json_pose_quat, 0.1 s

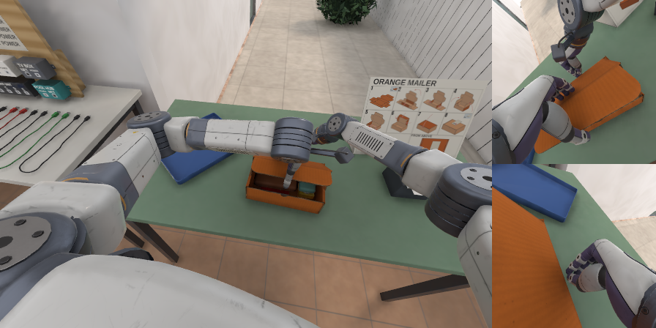R 655 70 845, -18 12 -98, 56 83 0, 0, tips 14 42 124, 21 52 126, 4 51 125, -12 51 121, -27 53 109. L 485 57 958, -6 -1 -100, -99 -15 6, 85, tips 15 1 124, 21 -99 125, 4 -99 125, -13 -95 122, -28 -94 108. Base. Head 24 51. Camera 120 31 1410, 58 25 -77, 40 -92 0
{"right": {"position": [0.655, 0.070, 0.845], "rotation": [0.102, -0.290, -0.951, -0.030], "gripper": 0.000, "thumb": [0.014, 0.042, 0.124], "index": [0.021, 0.052, 0.126], "middle": [0.004, 0.051, 0.125], "ring": [-0.012, 0.051, 0.121], "little": [-0.027, 0.053, 0.109]}, "left": {"position": [0.485, 0.057, 0.958], "rotation": [0.023, 0.757, -0.653, -0.018], "gripper": 0.085, "thumb": [0.015, 0.001, 0.124], "index": [0.021, -0.099, 0.125], "middle": [0.004, -0.099, 0.125], "ring": [-0.013, -0.095, 0.122], "little": [-0.028, -0.094, 0.108]}, "base": [0.000, 0.000, 0.000], "head": [0.412, 0.882]}

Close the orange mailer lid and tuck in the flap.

{"right": {"thumb": [0.015, 0.045, 0.123], "index": [0.021, 0.048, 0.125], "middle": [0.004, 0.052, 0.124], "ring": [-0.012, 0.052, 0.121], "little": [-0.028, 0.053, 0.109]}, "left": {"position": [0.490, 0.058, 0.956], "gripper": 0.071, "thumb": [0.014, -0.005, 0.125], "index": [0.021, -0.093, 0.126], "middle": [0.004, -0.096, 0.125]}}
